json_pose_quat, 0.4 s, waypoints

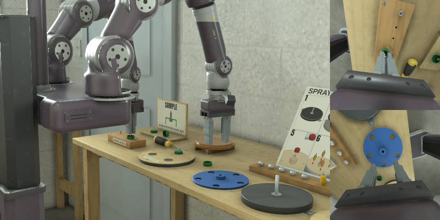R 403 -237 128, 0 0 -100, -99 14 0, 48. L 409 270 64, -1 0 -100, 100 1 -1, 8. Base. Camera -526 -1237 447, 58 80 -17, 81 -59 1
{"right": {"position": [0.403, -0.237, 0.128], "rotation": [0.000, 0.655, -0.756, 0.001], "gripper": 0.048}, "left": {"position": [0.409, 0.270, 0.064], "rotation": [0.002, -0.704, -0.710, 0.003], "gripper": 0.008}, "base": [0.000, 0.000, 0.000]}

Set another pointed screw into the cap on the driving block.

{"left": {"position": [0.409, 0.270, 0.057], "rotation": [0.001, -0.704, -0.711, 0.002], "gripper": 0.000}}
